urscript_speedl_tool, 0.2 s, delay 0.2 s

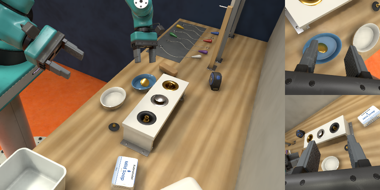R -155 345 519, 88 43 -21, -40 42 -81, 54. L 51 486 796, 12 78 -62, -92 -14 -36, 52. Camera 612, 5 64 76, 100 -8 0

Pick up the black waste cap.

speedl(in_tool([-0.179, -0.016, 0.184, -0.01, -0.37, -0.79]), a=5) # right
rq_move(136) # right
speedl(in_tool([0.145, 0.100, -0.051, -0.91, -0.01, -0.55]), a=5) # left
rq_move(99) # left
